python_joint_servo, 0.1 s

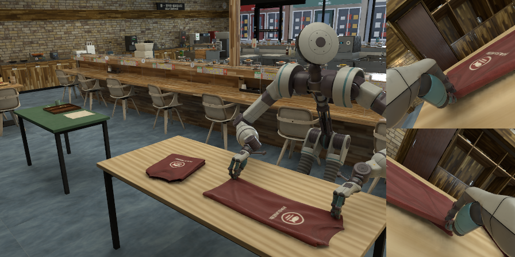R joints 28 47 -36 124 -17 -56 66, 626 -208 41, 45 0 -89, 89 -1 45, 0, tips 23 50 153, 31 67 155, 4 58 153. L joints 17 66 -23 118 -12 -34 78, 628 394 40, 45 -1 -89, -89 2 -45, 0, tips 22 -45 154, 31 -63 155, 6 -65 154. Torso joints 450. Base. Camera 2020 898 909, -66 -69 -30, -71 70 -4
right.servo_j([0.497, 0.813, -0.635, 2.169, -0.302, -0.969, 1.148])
right.gripper.move(0.000)
right.move_thumb(0.023, 0.050, 0.153)
right.move_index(0.031, 0.067, 0.155)
right.move_middle(0.004, 0.058, 0.153)
left.servo_j([0.289, 1.149, -0.398, 2.054, -0.218, -0.598, 1.353])
left.gripper.move(0.000)
left.move_thumb(0.022, -0.045, 0.154)
left.move_index(0.031, -0.063, 0.155)
left.move_middle(0.006, -0.065, 0.154)
torso.move(0.450)
base.move(0.000, 0.000, 0.000)

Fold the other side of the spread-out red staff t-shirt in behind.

right.servo_j([0.486, 0.808, -0.632, 2.163, -0.323, -0.954, 1.158])
right.move_thumb(0.027, 0.086, 0.136)
right.move_index(0.029, 0.041, 0.142)
right.move_middle(0.007, 0.049, 0.148)
left.servo_j([0.284, 1.141, -0.396, 2.049, -0.227, -0.595, 1.353])
left.move_thumb(0.026, -0.086, 0.135)
left.move_index(0.028, -0.036, 0.142)
left.move_middle(0.007, -0.054, 0.148)
